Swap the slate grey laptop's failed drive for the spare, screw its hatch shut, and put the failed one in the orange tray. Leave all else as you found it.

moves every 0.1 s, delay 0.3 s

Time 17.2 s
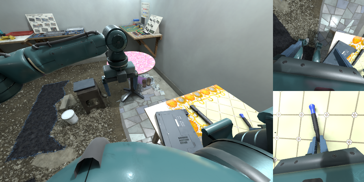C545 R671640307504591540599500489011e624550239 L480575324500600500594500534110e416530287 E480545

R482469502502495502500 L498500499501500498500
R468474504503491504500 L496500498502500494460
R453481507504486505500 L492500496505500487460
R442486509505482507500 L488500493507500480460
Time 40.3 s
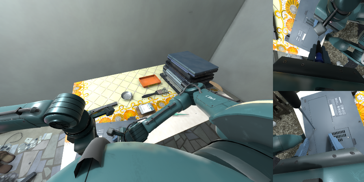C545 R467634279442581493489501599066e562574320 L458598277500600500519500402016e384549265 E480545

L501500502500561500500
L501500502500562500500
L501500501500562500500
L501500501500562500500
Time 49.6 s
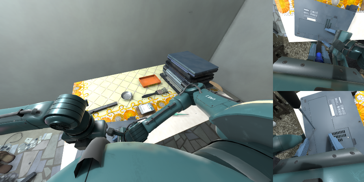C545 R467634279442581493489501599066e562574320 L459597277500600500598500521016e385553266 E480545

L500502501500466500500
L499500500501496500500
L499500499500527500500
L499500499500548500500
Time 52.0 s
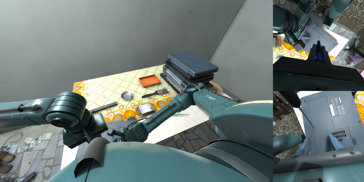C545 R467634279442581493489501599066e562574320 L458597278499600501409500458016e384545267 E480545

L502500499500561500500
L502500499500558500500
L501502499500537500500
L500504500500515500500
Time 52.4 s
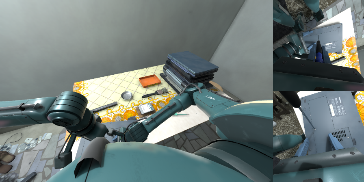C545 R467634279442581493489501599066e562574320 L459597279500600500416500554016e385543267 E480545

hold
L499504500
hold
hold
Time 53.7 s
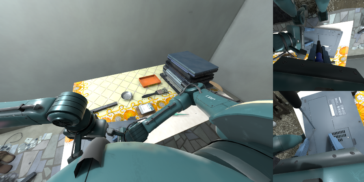C545 R467634279442581493489501599066e562574320 L459598279500600501401500490016e384545267 E480545

L499504498500436500500
L499504498500436499500
L499504498500436499500e500505498
L500504498500435499500
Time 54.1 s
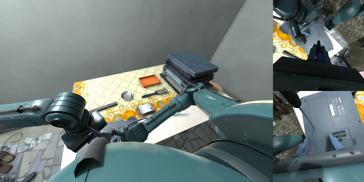C545 R467634279442581493489501599066e562574320 L458598278500600501445500416016e384547266 E480545

L501504499500435499500
L501504499500437499500
L501504499500437499500
L501504499500436499500
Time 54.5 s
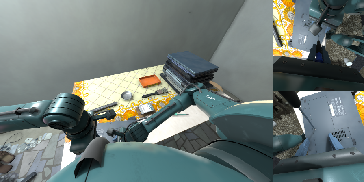C545 R467634279442581493489501599066e562574320 L458597277500600501542501409016e384550265 E480545

L502504500500435499500
L502504500500436500500
L502504501500436500500e503507501
L501504501500436499500e501494501
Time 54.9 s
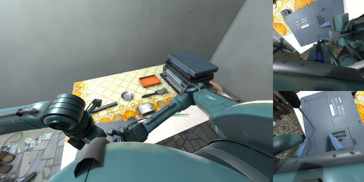C545 R467634279442581493489501599066e562574320 L458597277500600500594500465016e385552265 E480545

L501504501500435499500e500493501
L501504502501436499500
L500503502500440500500
L500502501500465500500
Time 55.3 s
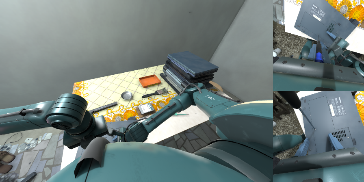C545 R467634279442581493489501599066e562574320 L459598277500600500586500551016e386553266 E480545

L499500500500494500500
L499499499500526500500
L499500499500548500500
L499500499500559500500
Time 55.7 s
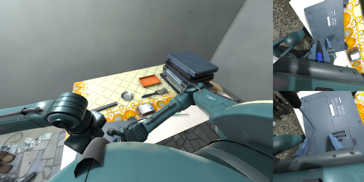C545 R467634279442581493489501599066e562574320 L460597277500600500539500592016e386554266 E480545

L498500499500561500500
L498500500500561501500
L498500500500562501500e497491500
L498500500499562501500
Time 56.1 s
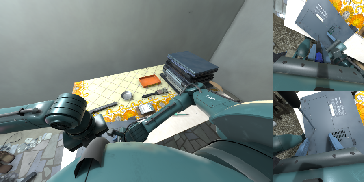C545 R467634279442581493489501599066e562574320 L459597277500600500593500537016e385552266 E480545

L498500500499562500500
L498500501499561500500
L499500502500561500500
L499500502500562500500
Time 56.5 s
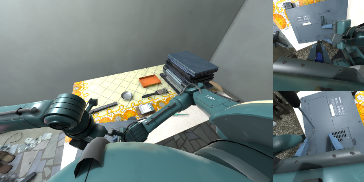C545 R467634279442581493489501599066e562574320 L458597277500600500587500451016e384549266 E480545

L499500502500562500500e499492500
L499500502500561500500
L500500502500561501500
L501500502500561500500
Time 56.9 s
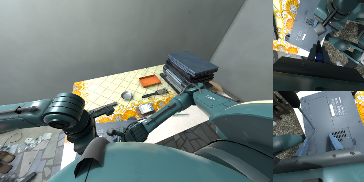C545 R467634279442581493489501599066e562574320 L458597277500600500518500402016e384547265 E480545

L501500502500563500500
L501500501500562500500
L501500501500562501500
L501500501500561501500
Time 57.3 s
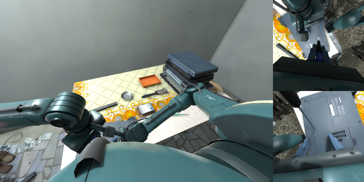C545 R467634279442581493489501599066e562574320 L458597278500600500444500417016e384545266 E480545

L502500500500562500500e502494502
L502500500499561500500
L502500500499562500500
L501500500500562500500
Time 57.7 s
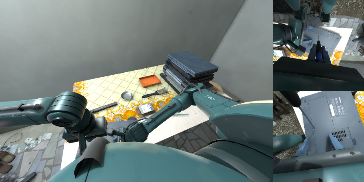C545 R467634279442581493489501599066e562574320 L458597279499600501400499491016e384544267 E480545

L501500499500557500500
L500502499500537500500
L500504500500514500500
hold
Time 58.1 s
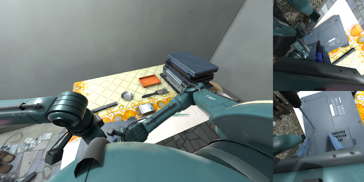C545 R467634279442581493489501599066e562574320 L459597278500600500437499577016e385542267 E480545

L500504500500500500500
hold
hold
L499504501500475500500
L498503501500450499500e500503498
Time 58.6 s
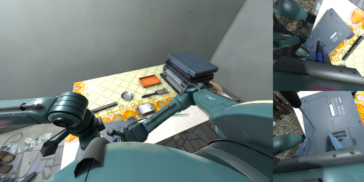C545 R467634279442581493489501599066e562574320 L459597278500600500447499585016e385542268 E480545

L498504501500437499500
L498503501500436500500
L498503500500436500500
L498503500501436500500
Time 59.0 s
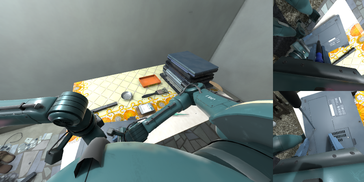C545 R467634279442581493489501599066e562574320 L459597279500600500416500554016e385542267 E480545

L497504499501436500500
L498503499500436499500
L498504499500436499500e499505497
L499504499500437500500
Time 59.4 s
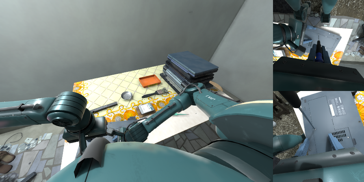C545 R467634279442581493489501599066e562574320 L458597279500600500405500468016e384544267 E480545

L499504498500437500500
L499504498500437500500
L500504498500436500500
L500504498500437500500
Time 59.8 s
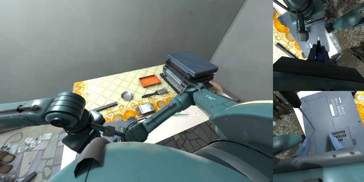C545 R467634279442581493489501599066e562574320 L458598278500600500476500403016e384547266 E480545

L501504498500437500500
L501504499500437500500
L501504499500437500500e503506501
L501504500500437499500
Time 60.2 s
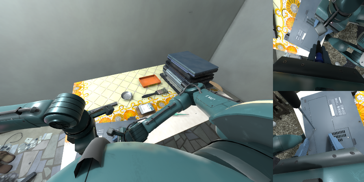C545 R467634279442581493489501599066e562574320 L458597277500600500562500421016e384550266 E480545

L501504500501437499500
L501504501501437500500
L501504501500437500500
L501504502500437500500
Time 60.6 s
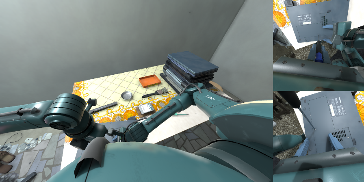C545 R467634279442581493489501599066e562574320 L459597277500600500599500487016e385551266 E480545

L501504502500436500500
L500503502500442500500
L500502501500465500500
L499500500500495500500
